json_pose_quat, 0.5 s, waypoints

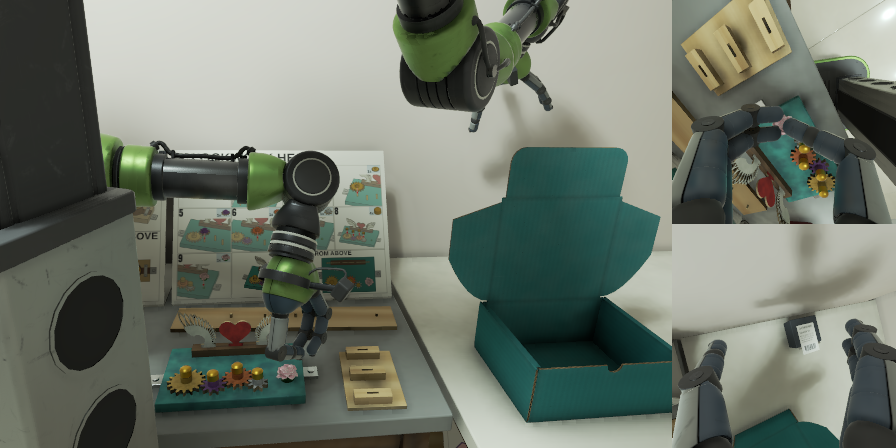R 729 -423 349, 56 -20 -81, 21 -91 37, 126, tips 0 -75 146, 12 74 147, -12 74 147. L 197 -166 64, 8 -11 -99, -97 22 -10, 0, tips 0 8 129, 12 -9 132, -12 -9 132. Base. Camera -356 -356 463, 91 24 -33, 27 -96 3
{"right": {"position": [0.729, -0.423, 0.349], "rotation": [0.151, 0.938, 0.153, 0.272], "gripper": 0.126, "thumb": [0.000, -0.075, 0.146], "index": [0.012, 0.074, 0.147], "middle": [-0.012, 0.074, 0.147]}, "left": {"position": [0.197, -0.166, 0.064], "rotation": [0.004, 0.620, -0.781, 0.069], "gripper": 0.000, "thumb": [0.000, 0.008, 0.129], "index": [0.012, -0.009, 0.132], "middle": [-0.012, -0.009, 0.132]}, "base": [0.000, 0.000, 0.000]}

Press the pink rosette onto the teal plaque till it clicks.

{"right": {"position": [0.729, -0.423, 0.348]}, "left": {"position": [0.122, -0.157, 0.096], "rotation": [0.008, 0.623, -0.780, 0.055], "gripper": 0.060, "thumb": [0.000, 0.039, 0.137], "index": [0.012, -0.038, 0.138], "middle": [-0.012, -0.038, 0.138]}}
